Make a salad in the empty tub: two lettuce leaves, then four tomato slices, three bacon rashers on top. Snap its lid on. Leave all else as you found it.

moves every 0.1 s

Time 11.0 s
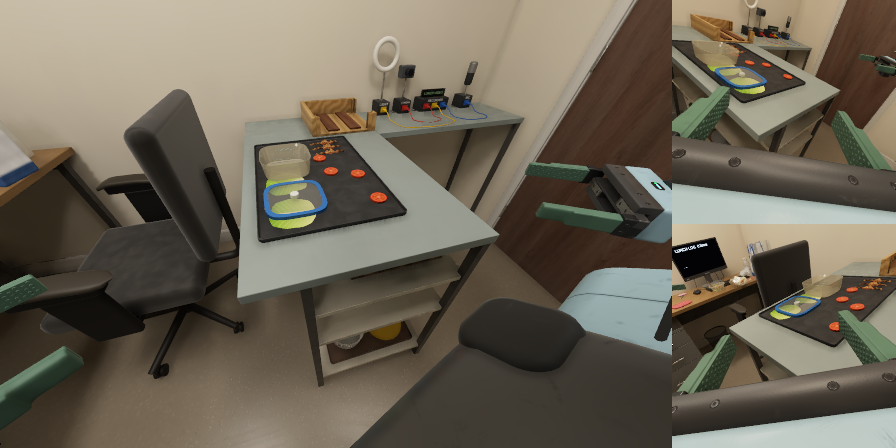C541 R575545323410508542542496591110e630591241 L439547274557507582582495443110e395597175 E466542

hold
E490500
E464500
E431501
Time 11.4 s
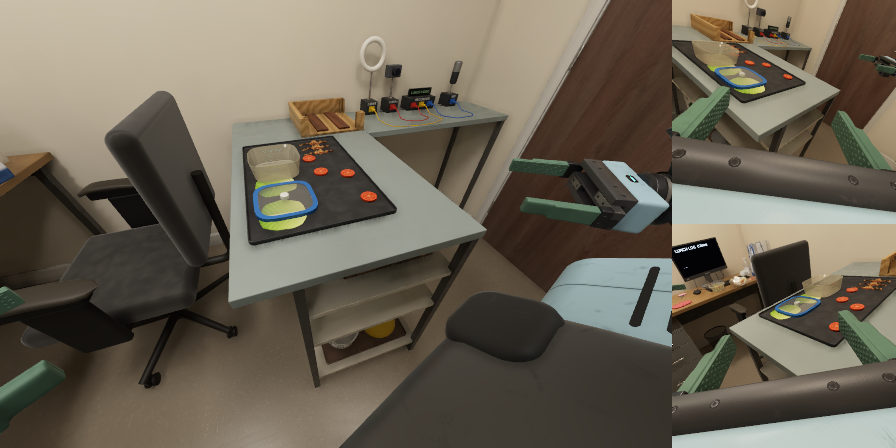C541 R570545326408508538538496592110e630591246 L437547271553507584585495447110e398597170 E464542

E402501
E389502
E396502
E422501
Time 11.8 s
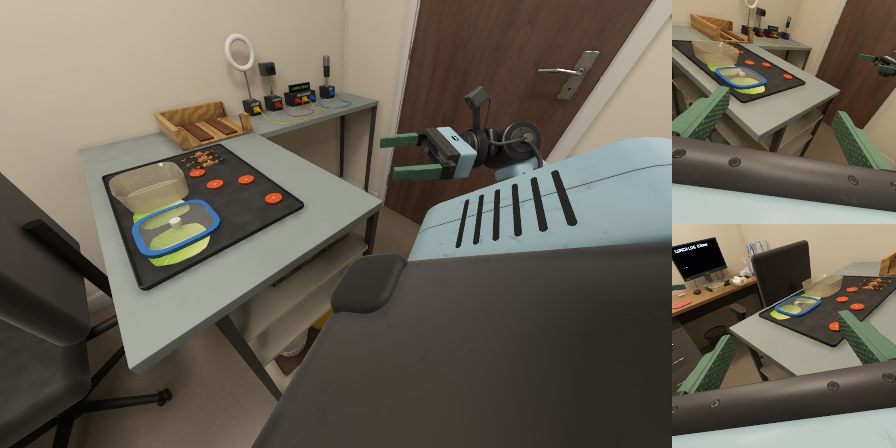C542 R517545347401508491491496599110e607591304 L425547237508507599600496492110e437597129 E436542

hold
hold
hold
hold
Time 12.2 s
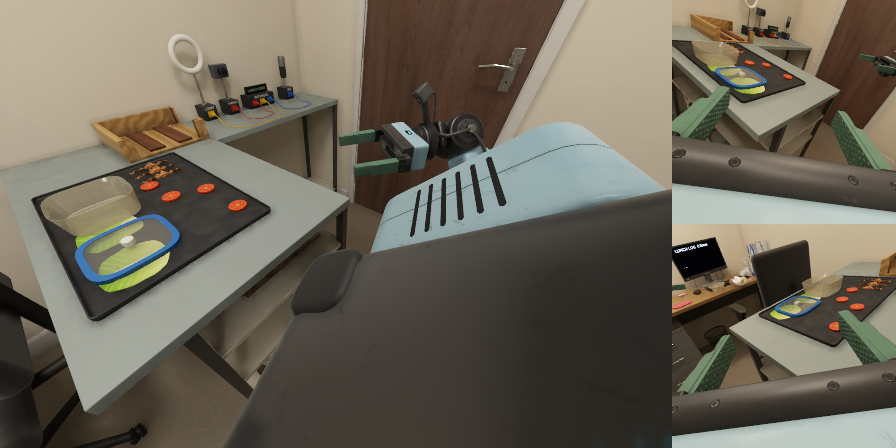C542 R505545348402508480480496598110e598591315 L425547229498507600600496503110e448597123 E430542

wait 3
E506500
E528500
E560499
E594498
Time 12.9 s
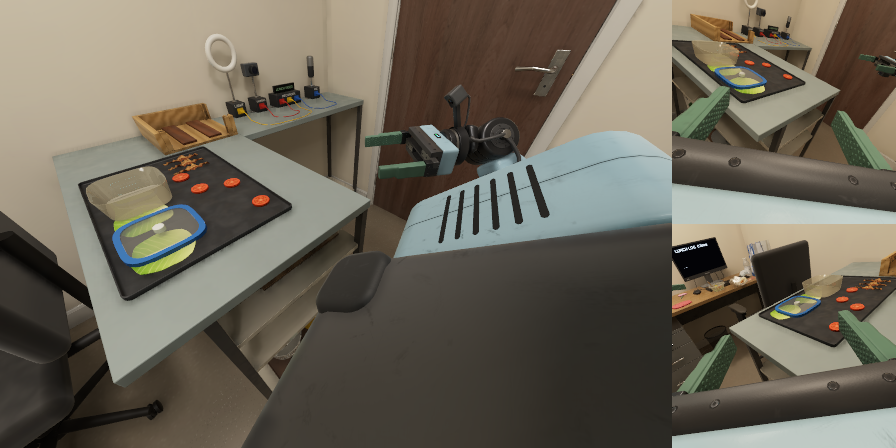C542 R522545347400508495495496600110e610591300 L426547240512507599599496488110e433597132 E439542

E619497
E629497
E622498
E599498
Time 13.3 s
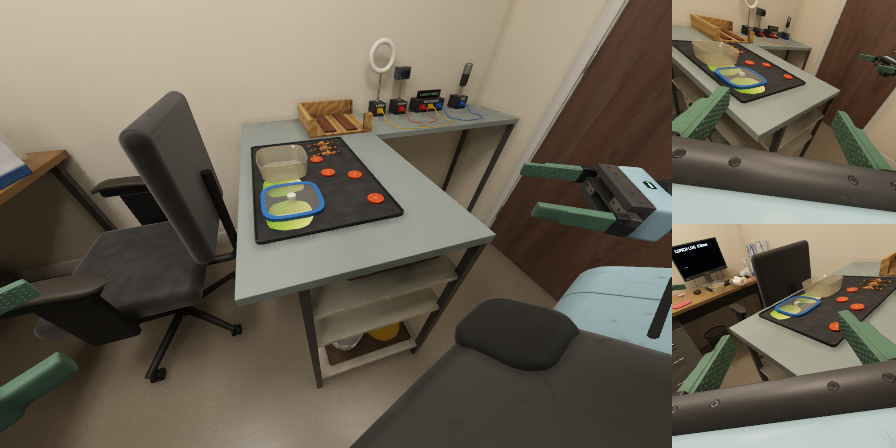C541 R579546319412508546546496589110e631591235 L441547276561507579579496439110e393597179 E469541

E564499
hold
hold
hold
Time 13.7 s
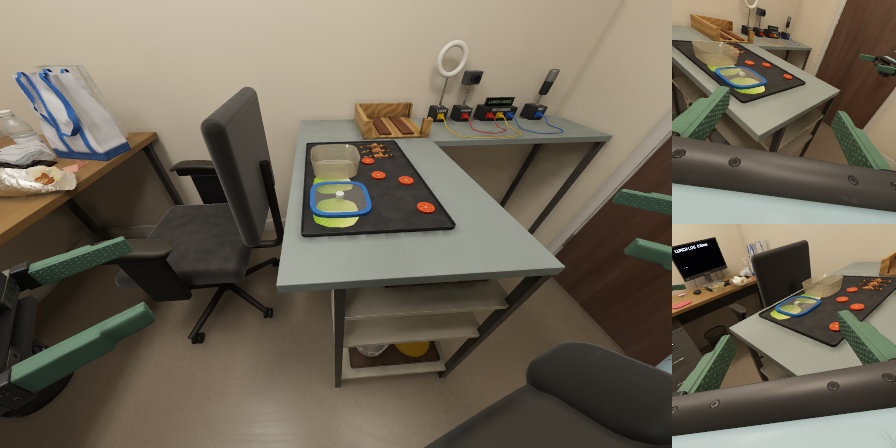C541 R592546306420508560560496580110e630591214 L450548285573507568569496427110e386597197 E478541

hold
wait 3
B500499501
B499498502
B497496503
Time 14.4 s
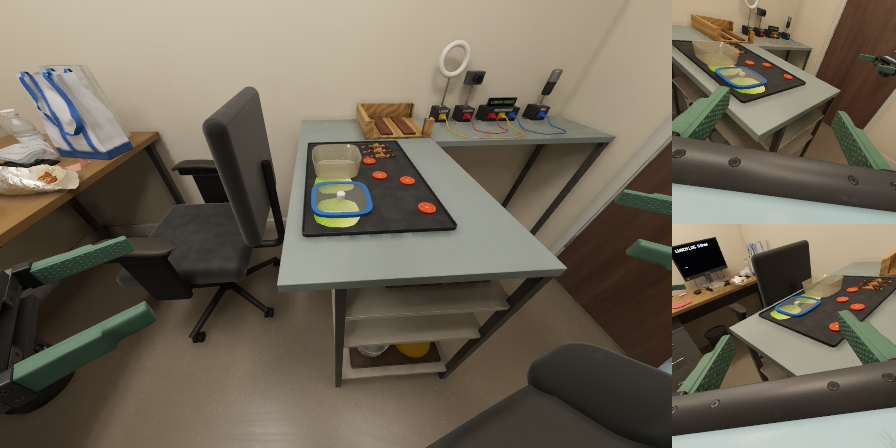C541 R593546305420508560560496580110e630591213 L450548285573507568568495427110e386597198 E478541

B496494504
B496492506
B495491508
B494489509
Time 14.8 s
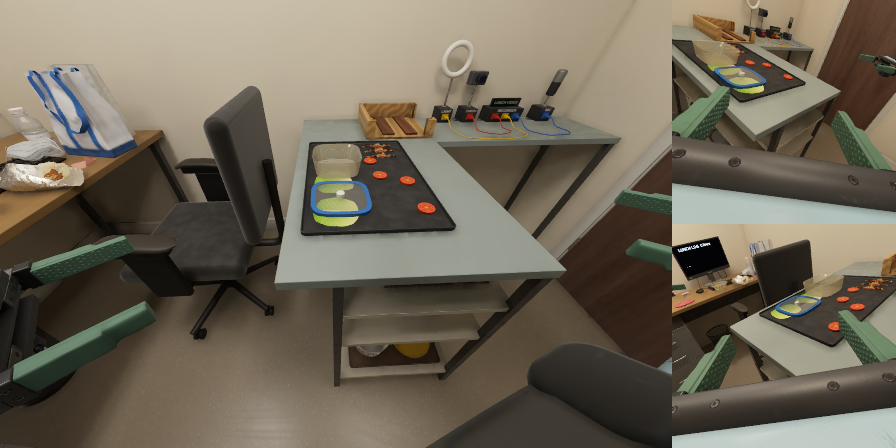C541 R593546305420508560560496580110e630591213 L450548285573507568568495427110e386597198 E478541

B492487510
B491486511
B491484513
B490482514
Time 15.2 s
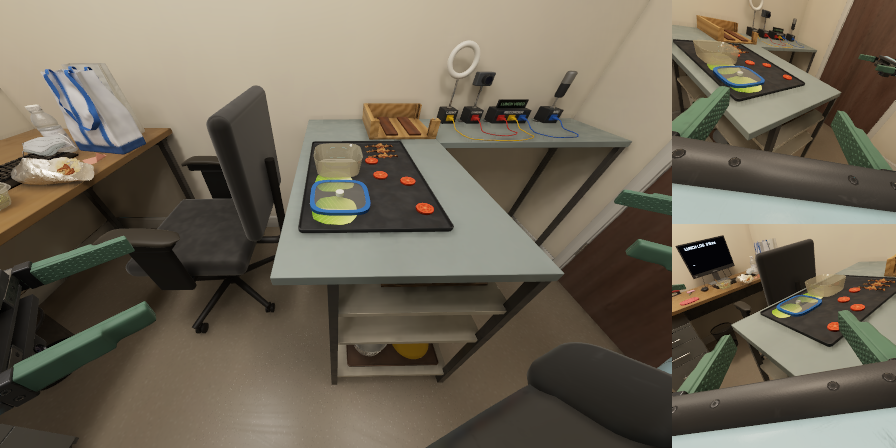C541 R593545305420508560560496580110e629591213 L450548285573507568568495427110e385597199 E478541

B489480516
B488479517
B487478518
B486476519
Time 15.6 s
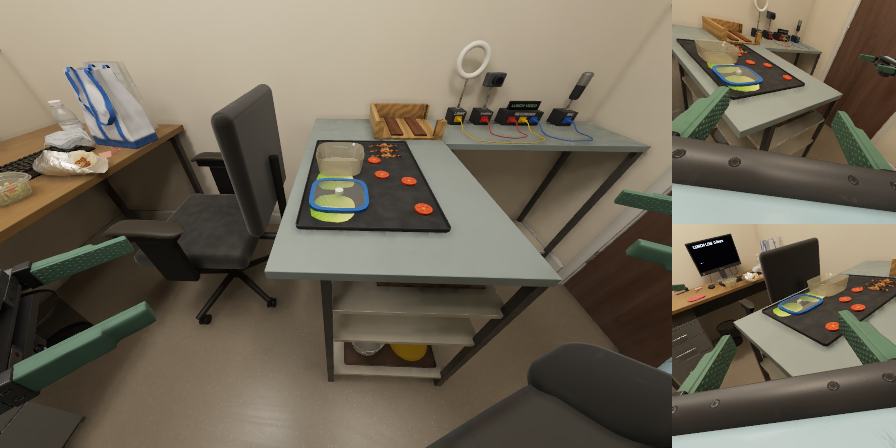C541 R593546305420508560560496580110e629591213 L450548285573507568568495427110e385597199 E478541

B485474521
B485473522
B484472522
B484471523
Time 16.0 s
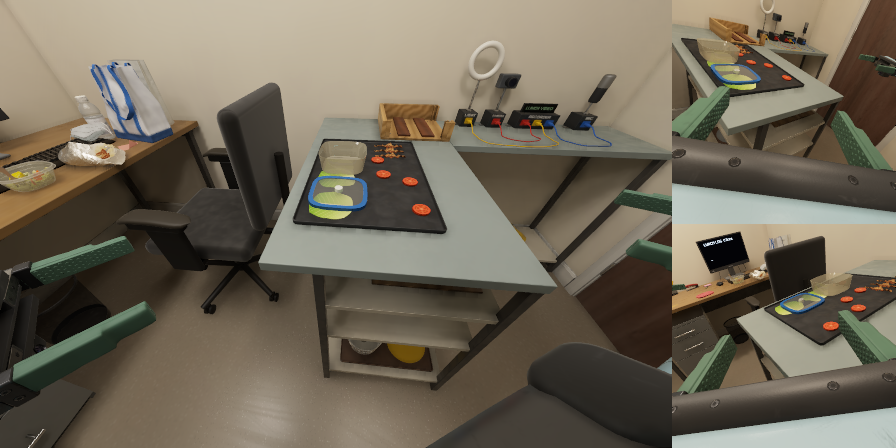C541 R593546305420508560560496580110e629591213 L450548285573507568568495427110e385597199 E478541

B483469525
B482468526
B481467526
B481466527
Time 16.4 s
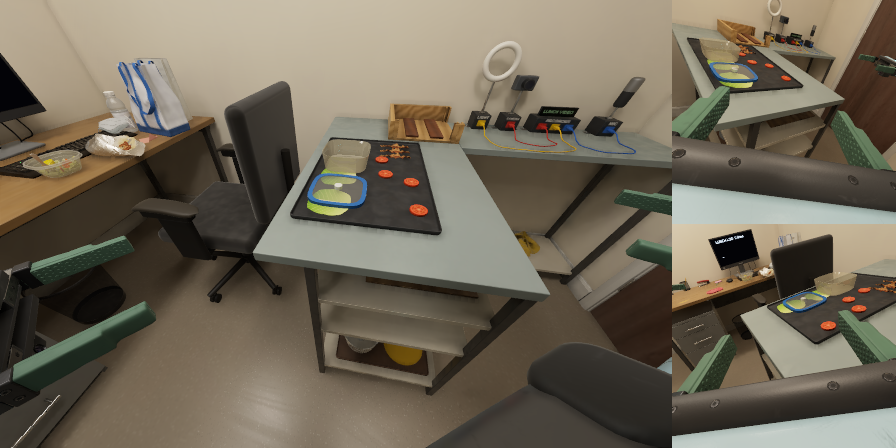C541 R593546305420508560560496580110e628591213 L450548285573507568568496427110e384597199 E478541

B480464528
B480463529
B479463530
B479463530
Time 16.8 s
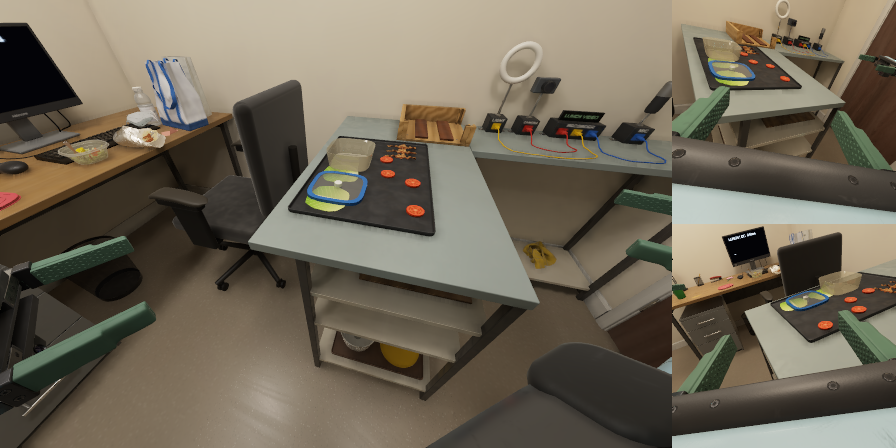C541 R592546305420508560560496580110e628591212 L450548285573507568568496427110e384597200 E478541

B479462531
B478461531
B478460532
B478459532
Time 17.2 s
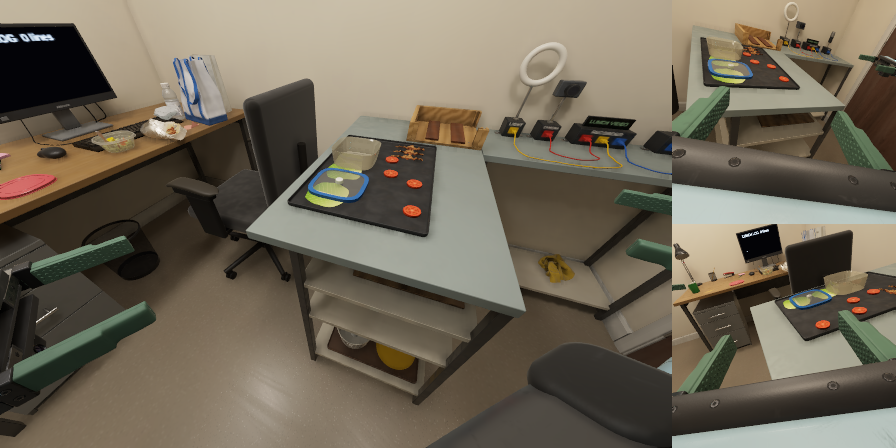C541 R593546305420508560560496580110e628591212 L450548285573507568568496427110e384597200 E478541

B477459532
B477459532
B477459533
B477459533
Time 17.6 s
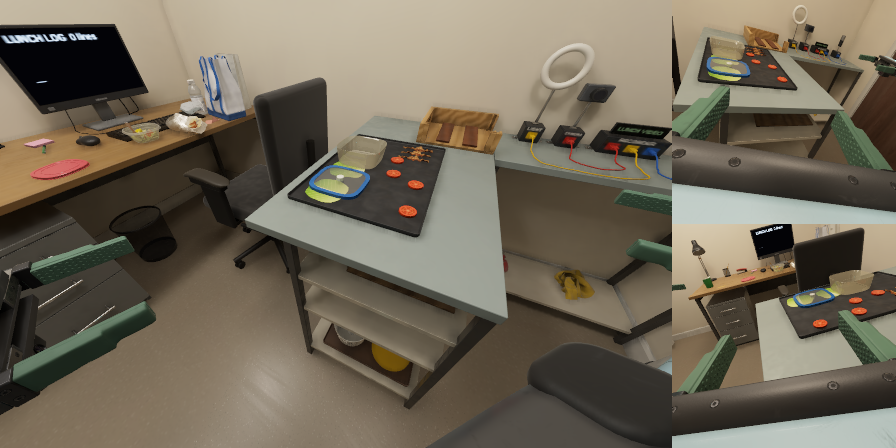C541 R592546305420508560560496580110e628591212 L450548285573507568568496427110e384597200 E478541

B477458533
B477458533
B478459533
B478459533
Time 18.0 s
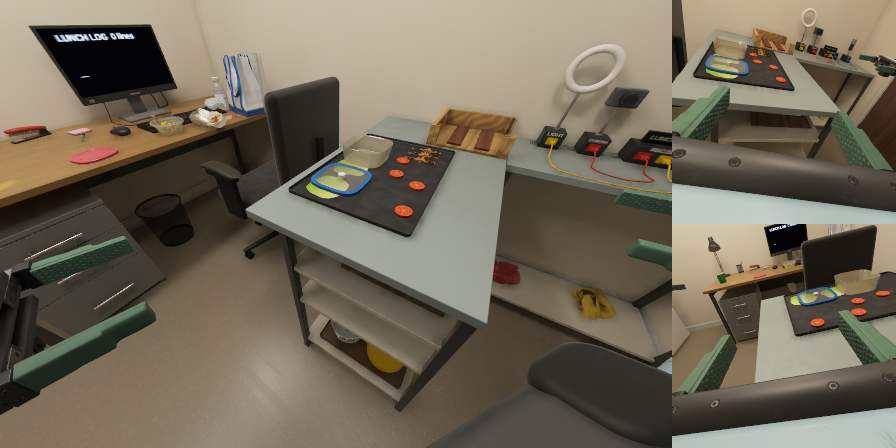C541 R592546305420508560560496580110e628591212 L450548285573507568568496427110e384597200 E478541

B477459533
B477459532
B477459532
B478460532
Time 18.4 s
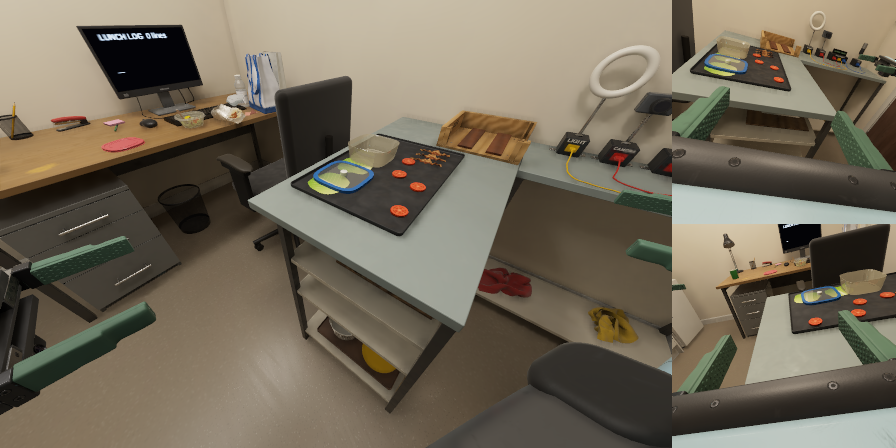C541 R592546305420508560560496580110e630591213 L450548285573507568568496427110e386597198 E478541

B478461532
B479461531
B479462530
B479463529
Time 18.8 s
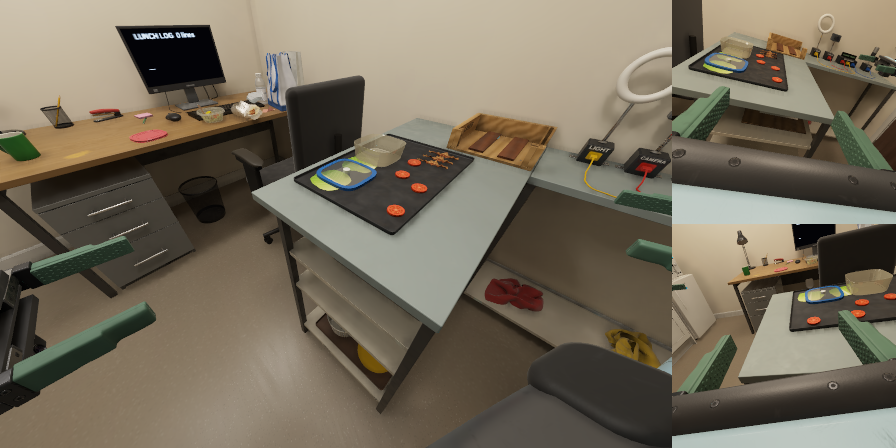C541 R592546305420508560560496580110e628591212 L450548285573507568568496427110e384597199 E478541

B480464529
B480464528
B481465528
B481467527
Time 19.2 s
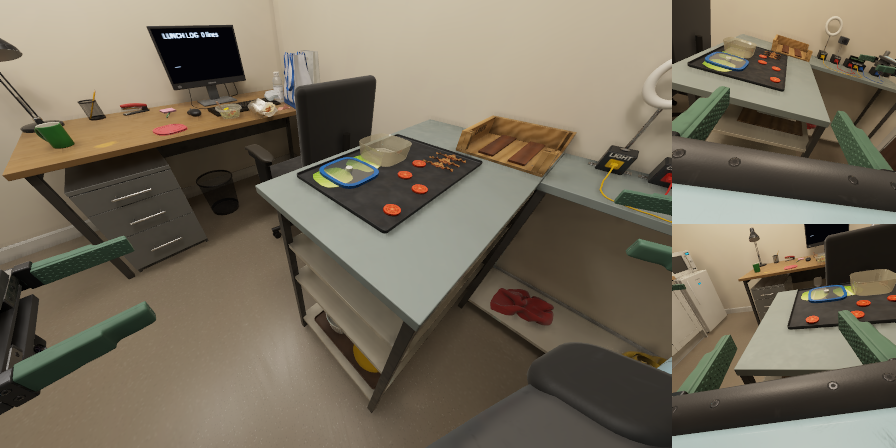C541 R592546305420508560560496580110e628591212 L450547285573507568568496427110e384597199 E478541

B482468526
B482469525
B483470524
B484471523
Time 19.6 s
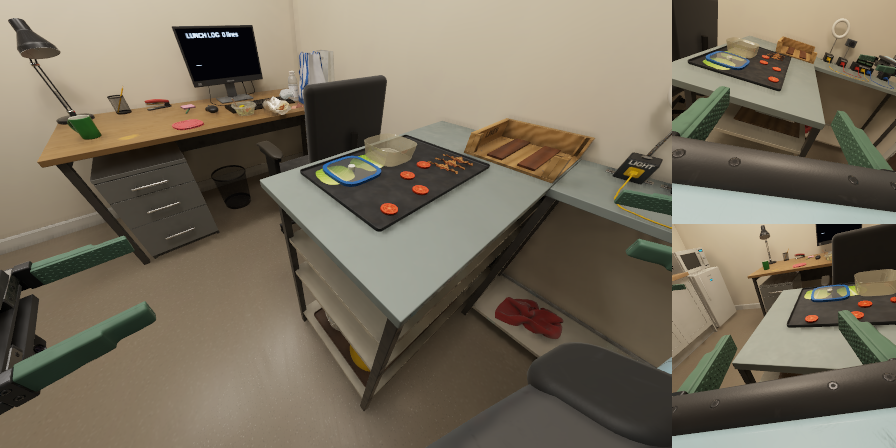C541 R592546305420508560560496580110e628591213 L450548285573507568568496427110e384597199 E478541

B485472522
B485474520
B486476519
B487477518
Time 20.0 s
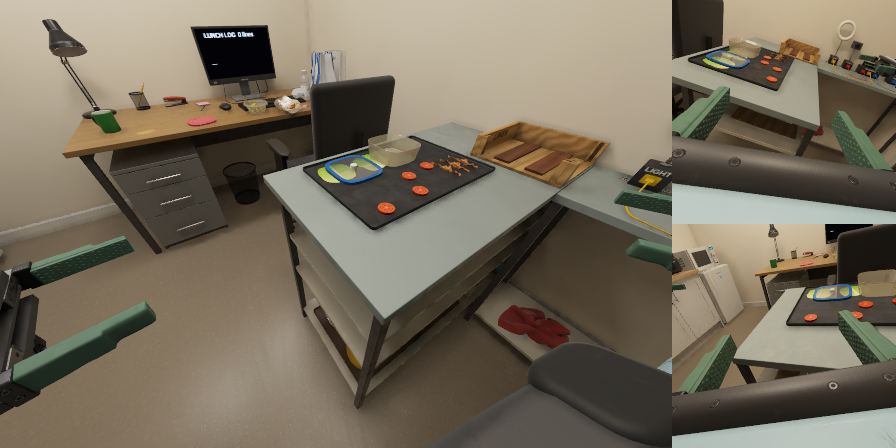C541 R592546305420508560560496580110e629591213 L450547285573507568568496427110e385597199 E478541

B488479517
B489480516
B490482515
B490483514
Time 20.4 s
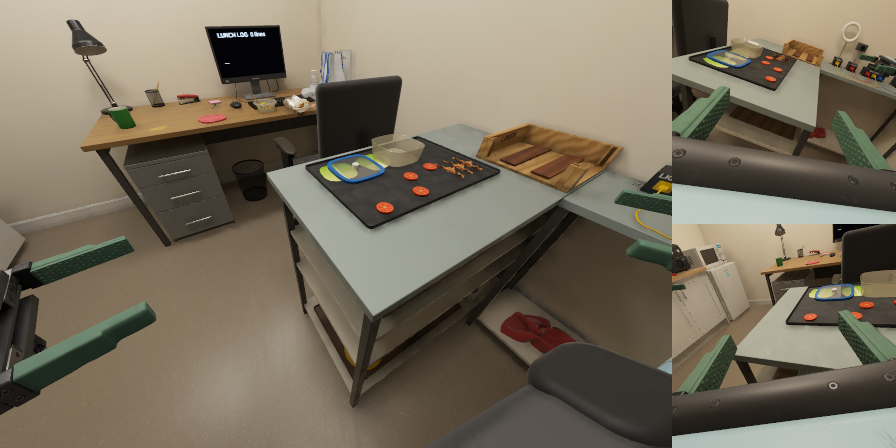C541 R592546305420508560560496580110e629591213 L450548285573507568568496427110e385597199 E478541

B491485512
B492487510
B493489509
B494490508
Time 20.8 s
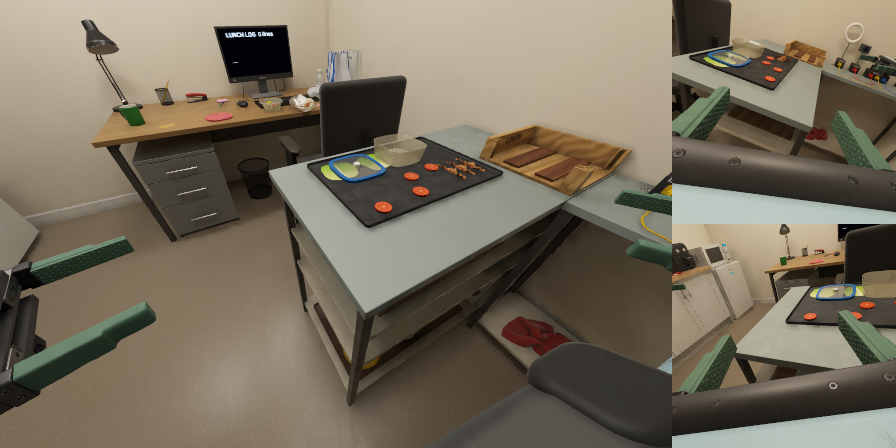C541 R593546305420508560560496580110e629591213 L450548285573507568568496427110e386597198 E478541

B496492507
B497494505
B497495504
hold
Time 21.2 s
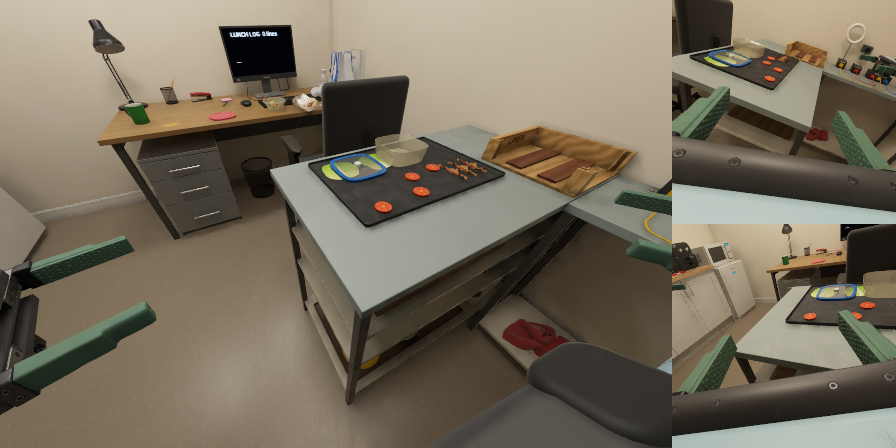C541 R593546305420508560560496580110e630591213 L450548285573507568568496427110e386597198 E478541

hold
hold
hold
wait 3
R500499500
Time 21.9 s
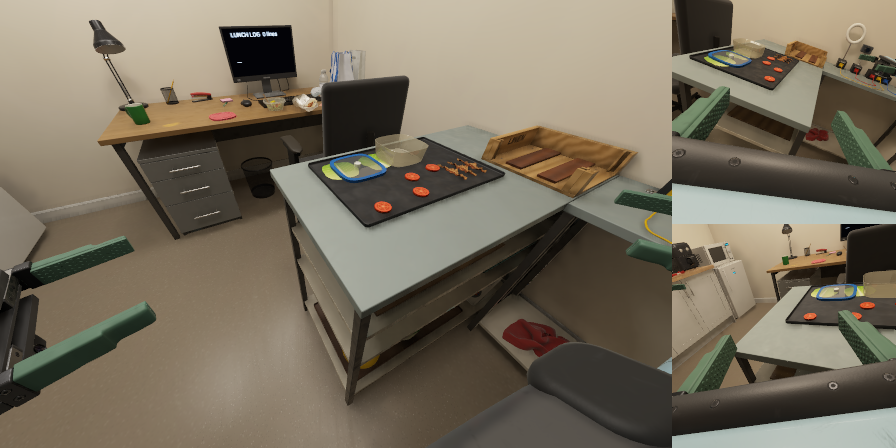C541 R593546305420508560560496580110e630591213 L450548285573507568568496427110e386597198 E478541

R501498501500499501500
R501496502501499502500
R502494503501499503500e499505509
R502492503502498504500
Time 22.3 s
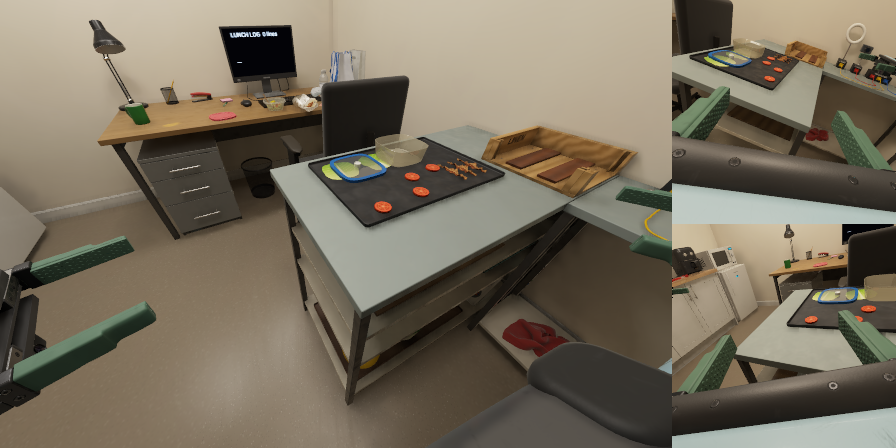C541 R593544306419505559559497581110e630592216 L450548285573507568568496427110e386597198 E478541

R503491504502497504500
R504489505502497505500e501504515
R504487505502497506500e500506518
R504486505503496506500e500506520
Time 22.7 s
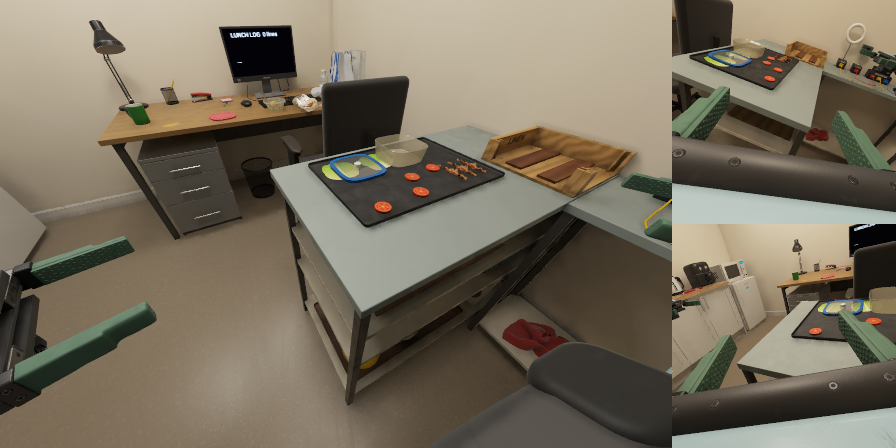C541 R595539308417497555555499583110e630594222 L450548285573507568568495427110e386597198 E478541

R505484505503496506500e500505521
R506482505504495507500e500504523
R507480505504495508500e499503525
R507478505504494508500e499503527
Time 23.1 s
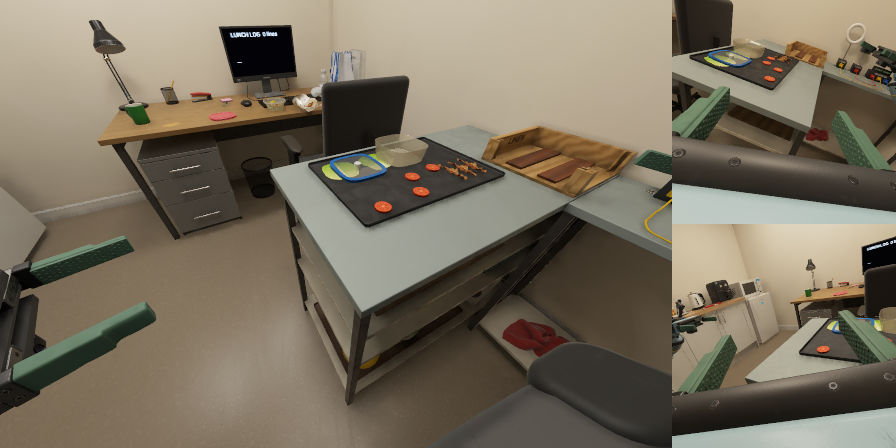C541 R597531310414485549549500587110e630595232 L450548285573507568568496427110e386597198 E478541

R507477504504493508500e500501529
R507477504504493508500e499500529
R505478505504493508500e497499530
R501481507503492507500e496499531
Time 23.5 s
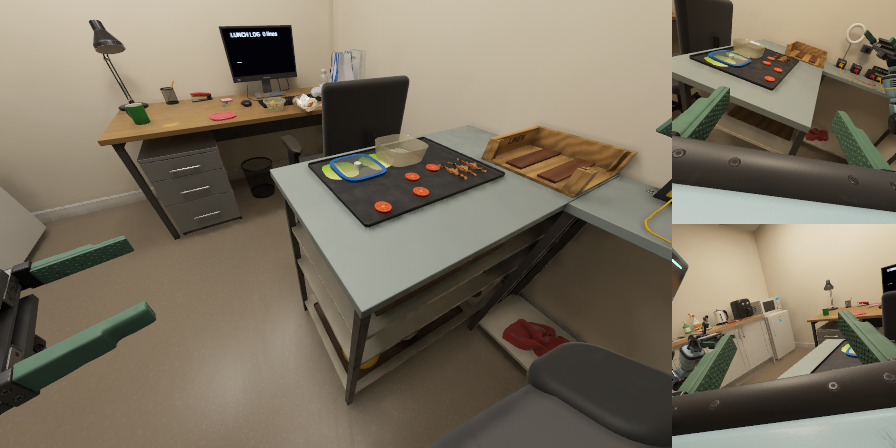C541 R600522312412472538540500592110e630596245 L450548285573507568568496427110e386597198 E478541

R495486511501491507500e495499531
R488491516499490506500e493499531
R481496521496490504500e490500531
R475502526493491503500e489500530
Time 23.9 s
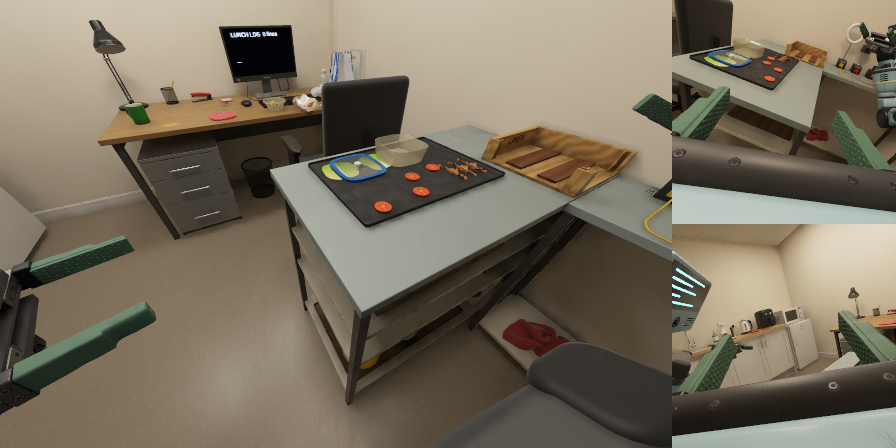C541 R595517319410465525525504597110e627595258 L450547285573507568568496427110e386597198 E478541

R471507531490492501500e488500528
R468511534487493499500e488499526
R464513536485494498500e488498525
R461516536485495497500e487498524
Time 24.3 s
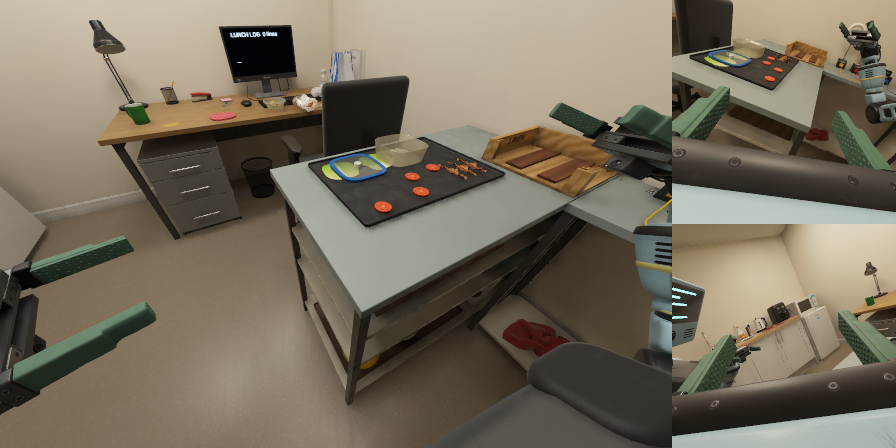C541 R583520331407469521515519597110e621594270 L450547285573507568568496427110e386597198 E478541

R459517535485496496500e487496524
R456517532485496494500e487495523
R454517530485497493500e487493524
R453517528485498492500e487492523
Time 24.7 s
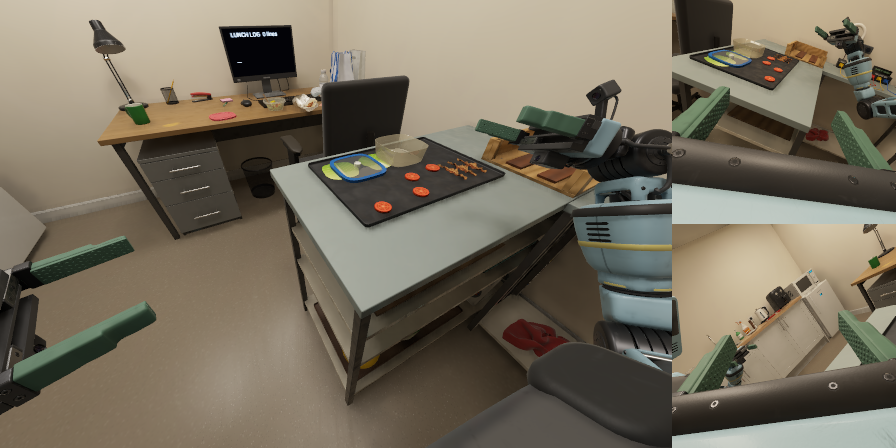C541 R562528347404482520511542590110e615592281 L450547285573507568568496427110e386597198 E478541

R453517526486498491500e487490523
R453518523487498491500e487489522
R454519521488499490500e487488521
R455519519488501489500e488487520
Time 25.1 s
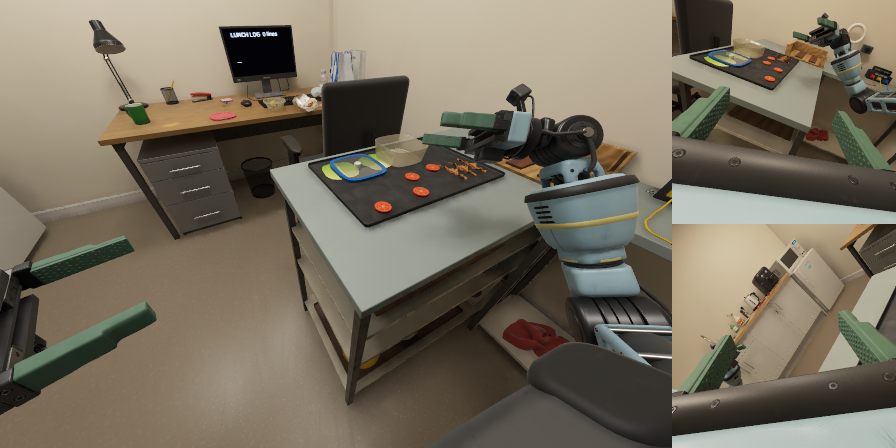C541 R542536357402499518515557581110e609587291 L450548285573507568568496427110e386597198 E478541

R457519518489502488500
R459519516491502487500
R462519515492503487500
R465520514493504487500e489484516
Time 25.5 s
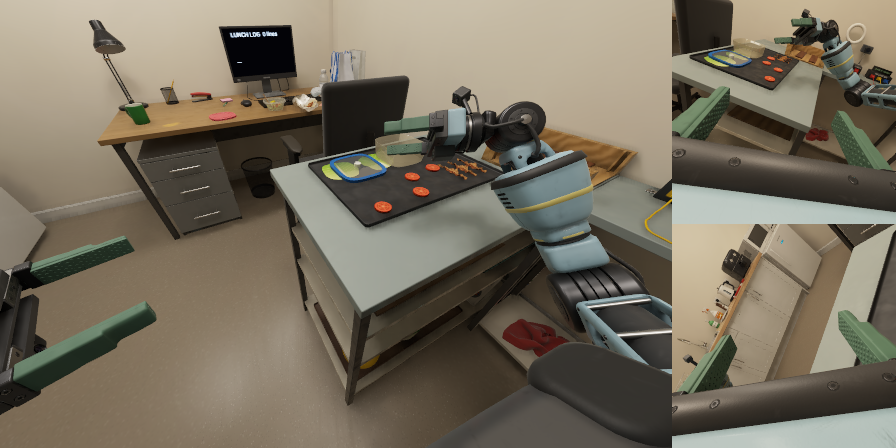C541 R524544364404520520528564572110e604581300 L450548285573507568568496427110e386597198 E478541

R468520513494505487500e491482515
R473519513496506487500e492482514
R476518513497506487500e491482513
R480518513498507488500e492481512
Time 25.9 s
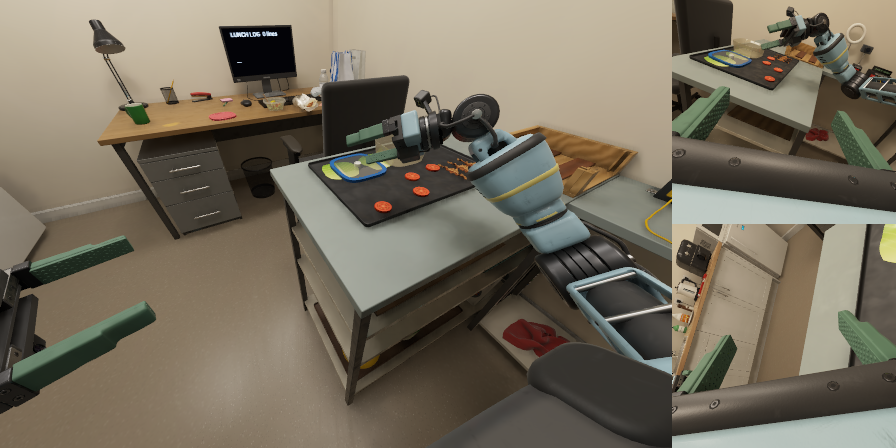C541 R511552370412540525546561564110e600572306 L450547285573507568568496427110e386597198 E478541

R484516514498508488500e493481510
R488515514499508488500e494481509
R491514514501508489500e495482508
R494513514502508489500e495483507
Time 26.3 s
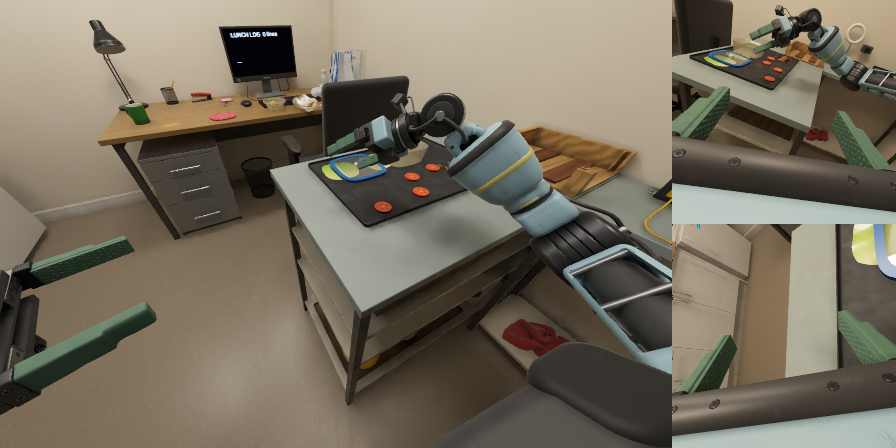C541 R505559376424555534563552557110e597564310 L450548285573507568568495427110e386597198 E478541

R497511515502508490500e495483507
R499509515502508491500e495483506
R502508514503508491500e496484505
R504505514504508492500e497484504
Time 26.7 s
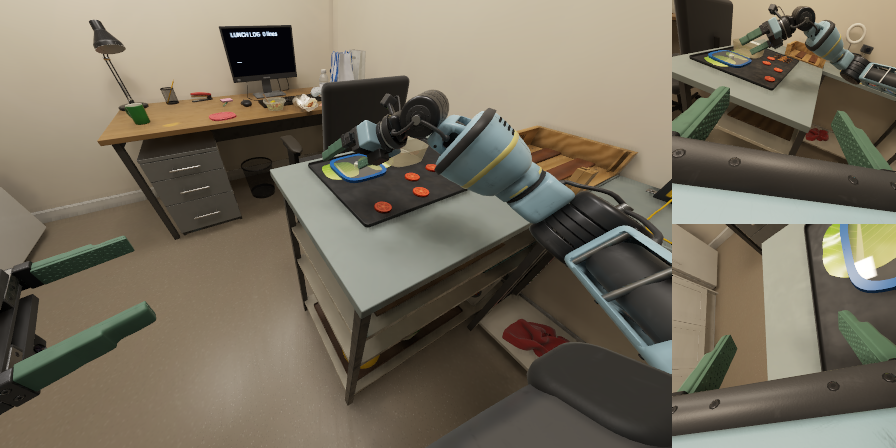C541 R505563383437563545576540550110e595557313 L450548285573507568568496427110e386597198 E478541

R505505514503507492500e498485503
R506503514503507493500e497486503
R506503513504507494500e497488503
R507501512504506494500e498488502
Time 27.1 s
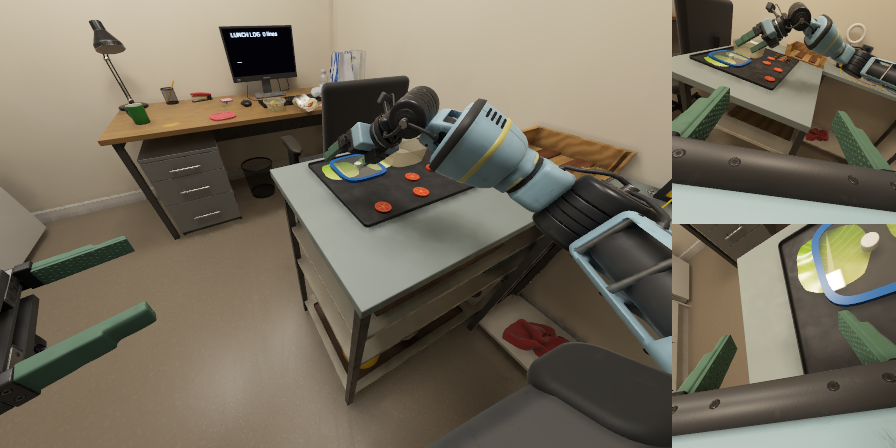C541 R507565389449567555585530543110e593551314 L450548285573507568568496427110e386597198 E478541

R507500511504505495500e498489502
R506499510504505496500e499490501
R507500509503505496500e499492501
R507499507502504497500e499493501
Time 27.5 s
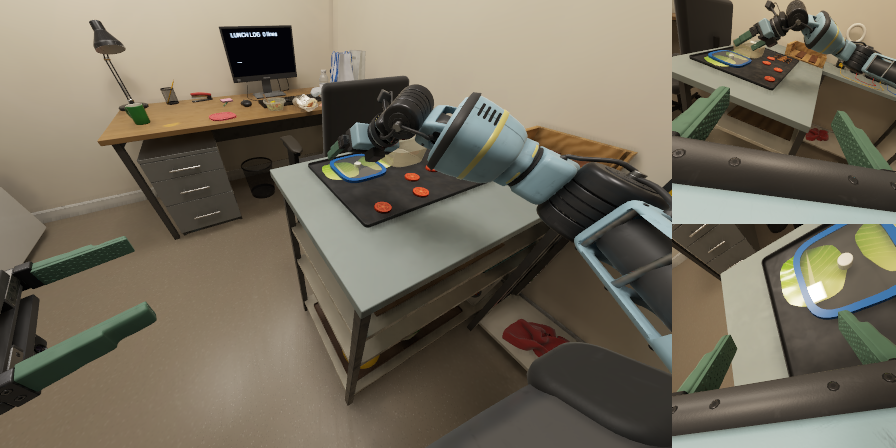C541 R510565393458567562590521538110e593547315 L450548285573507568568496427110e386597198 E478541

R505499506502503497500e500494500
R504499505502502498500e500495500
R503500504502502498500e500496500
hold
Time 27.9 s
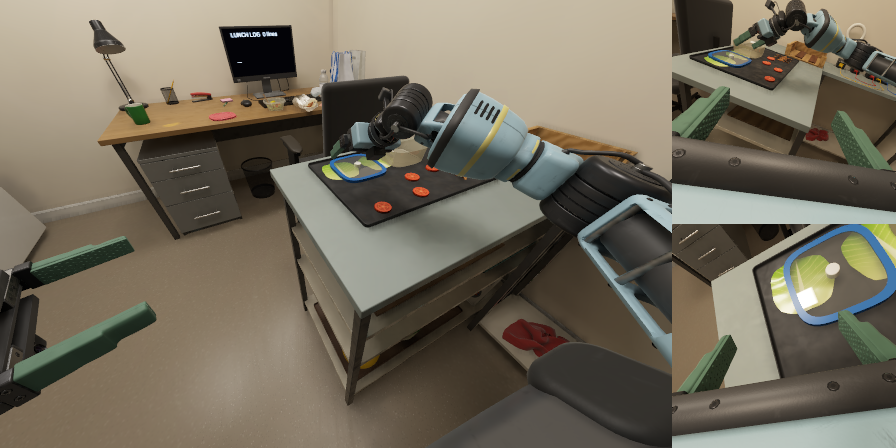C541 R512564396463566565592517535110e593545315 L450548285573507568568496427110e386597198 E478541

R501500501
hold
hold
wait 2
B501498500
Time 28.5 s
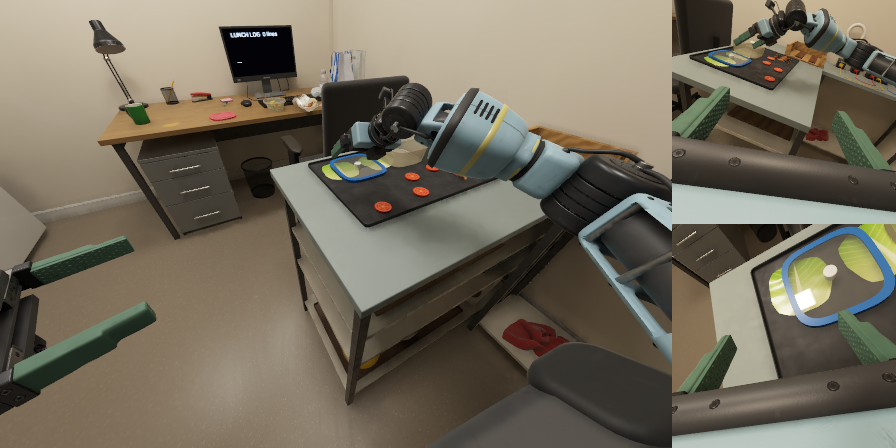C541 R512564396463566566592517535110e593544315 L450548285573507568568496427110e386597198 E478541

B501494501
B501491502
B502488502
B503485502
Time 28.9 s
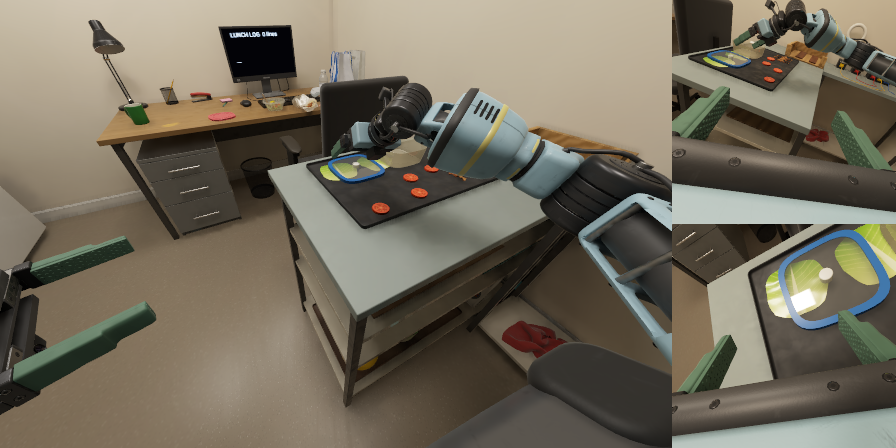C541 R512564396463566566592517535110e593544315 L450548285573507568568496427110e387597198 E478541

B503482503
B504480504
B504477504
B505475504
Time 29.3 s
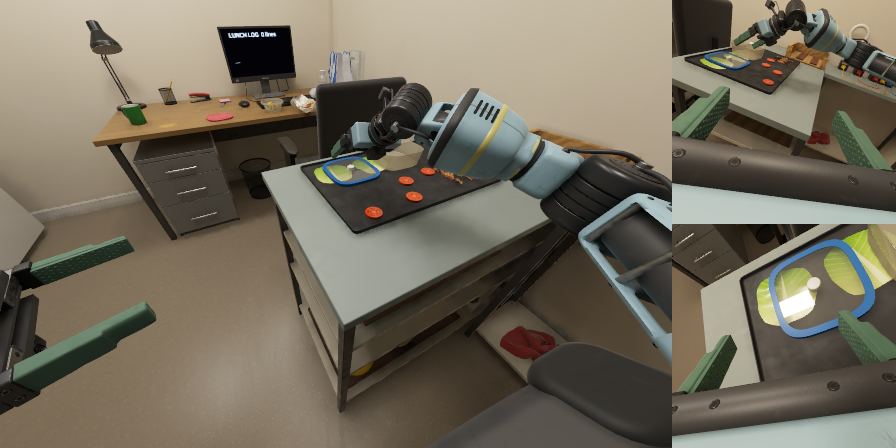C541 R512564396463566566592517535110e593544315 L450548285573507568568496427110e386597198 E478541

B505472505
B505470505
B506468505
B506467506
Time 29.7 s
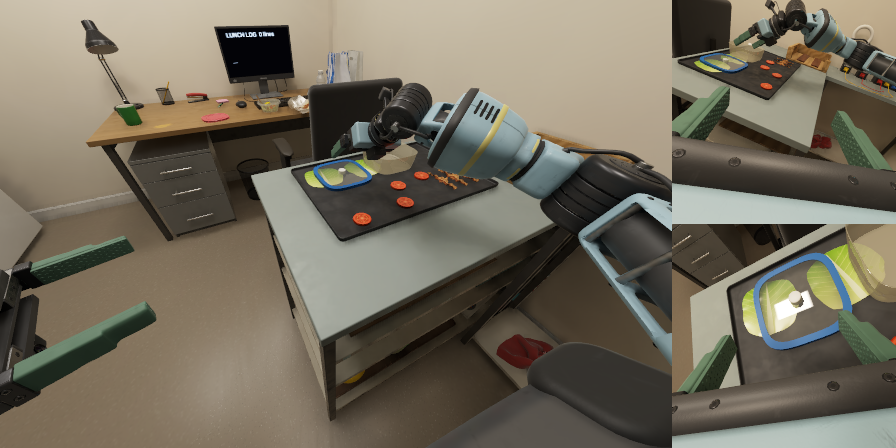C541 R512564396463566566592517535110e593544315 L450548285573507568568496427110e386597198 E478541

B507465506
B507464506
B507463506
B507462507
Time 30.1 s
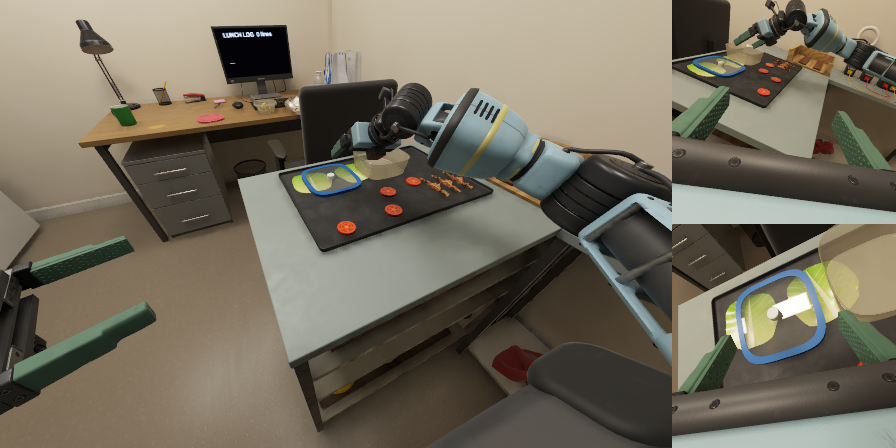C541 R512564396463566566592517535110e593544315 L450548285573507568568496427110e386597198 E478541

B507461507
B507460507
B507460507
B507461507
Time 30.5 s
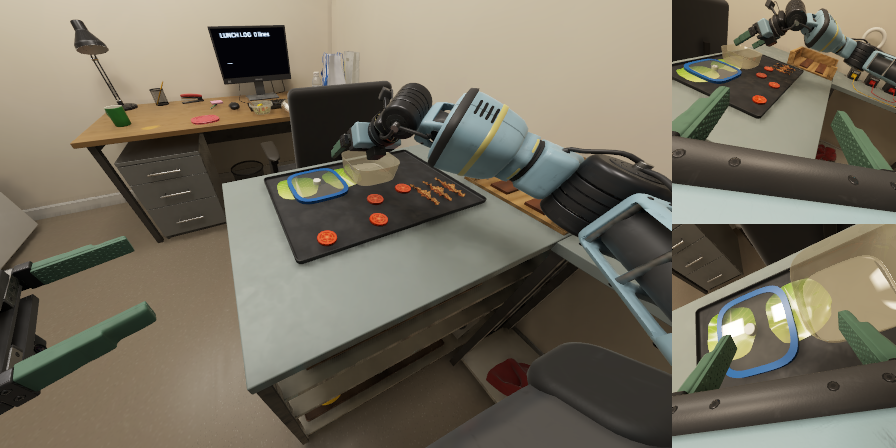C541 R512564396463566566592517535110e593544315 L450548285573507568568496427110e386597198 E478541

B507462506
B507462506
B507462506
B507463506
